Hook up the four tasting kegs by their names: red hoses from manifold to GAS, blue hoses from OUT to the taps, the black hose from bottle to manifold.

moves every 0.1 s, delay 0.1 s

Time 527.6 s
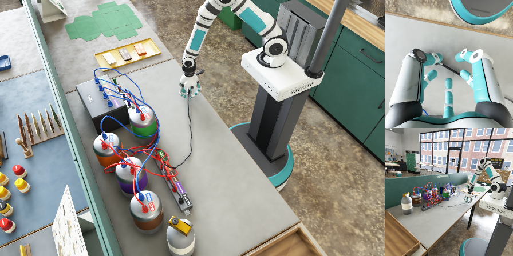C551 R497816571500600500471500404051t500467646i532490647m519527647r480527646l467490646e537660568

R501507500t500511500i488504500m493490500r507490500l511503500
R500503500t500511500i488503500m493490500r507490500l511504500
R500503501500500500500t500511500i488504500m493490500r507490500l511504500
Rt500505500i495502500m497496500r503495500l510504500
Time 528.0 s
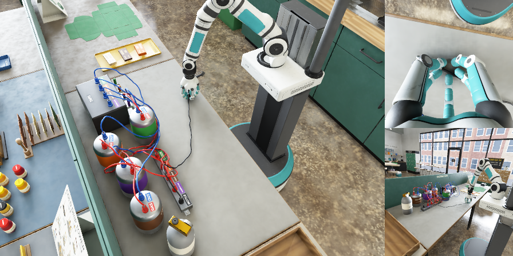C551 R497819571500600500471500404024t500480646i519494647m512516647r488517647l479493647e535662568

Rt500505500i495502500m496495500r503495500l506502500
Rt500503498i498500499m497498498r501496498l504501498
Rt500511494i488504493m490488492r508487492l514505492
Rt500519489i478507485m483479483r515478483l525508483
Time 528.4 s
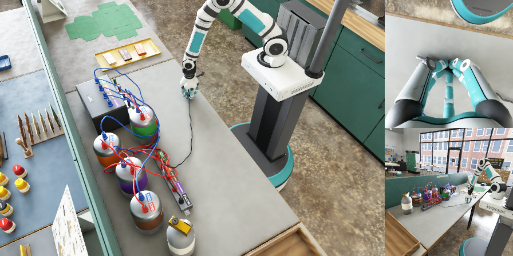C551 R497819571499600500471500404017t500484648i512496647m511513648r491514648l483494648e536662568

Rt500524485i473509479m480474477r519473477l531510477
R502503500i479507483l529509479
hold
hold
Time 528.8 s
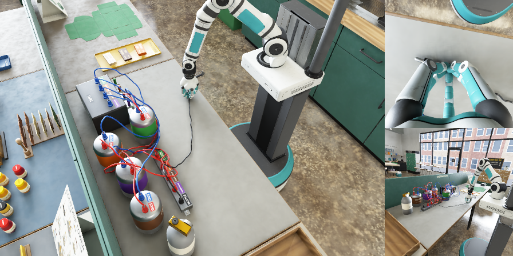C551 R497819571499600500471500404008t500489645i505498643m509508645r493511646l487495646e535662568

hold
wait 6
R503497500
R503491499
R501480495t500517489i482506486m483481482r515478482l525509482
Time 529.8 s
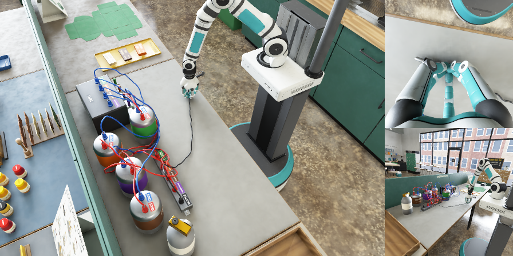C551 R497819571500600500471500404008t500489645i505498643m509508645r493511646l487495646e536662568

R501471490500501501500t500511494i490504493m488488490r510485489l517506490
R502464482500502505500t500508496i493503496m490491493r508488493l514505493
R503459475499502509500r508488492
R504456466498502511500i493503496l514505492
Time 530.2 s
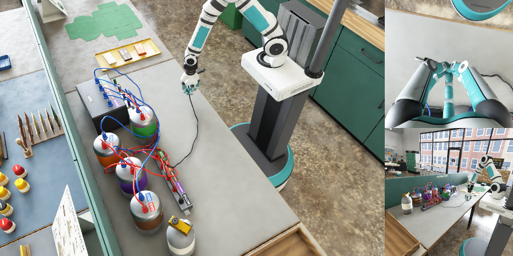C551 R497805565494600500470498405009t500488646i505498643m509507646r492511646l486495646e544653565

R504455459498502512500t500510494i492503495m489490491r509487491l515505491
R505456455496501513500t500509495m489491492
R505458454495500513500t500511494i491504494m488489491r510485490l517506490
R504461453493500512500t500512492i489504492m487487488r512484488l519506488
